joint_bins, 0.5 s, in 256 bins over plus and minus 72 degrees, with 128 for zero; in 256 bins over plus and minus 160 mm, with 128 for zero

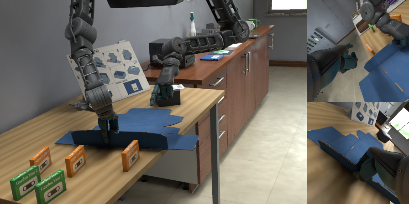R joints 43 -5 -68 31 60 -94 -153, 423 -57 41, 3 -1 -100, -99 -14 -3, 0, tips 16 33 122, 21 47 124, 4 46 124, -11 42 118. L joints -22 25 -26 125 -15 -59 35, 368 164 167, 10 5 -99, -99 9 -10, 0, tips 26 -84 87, 27 -143 97, 5 -40 64, -10 -37 58. Torso joints 573. Base. Camera 1730 561 644, -90 -29 -31, -29 96 -7

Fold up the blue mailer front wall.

128 127 128 126 128 128 127 0 128 128 128 128 128 128 128 128 128 128 129 128 114 149 117 129 138 142 117 0 128 128 128 128 128 128 128 128 128 128 128 128 129 128 128 128
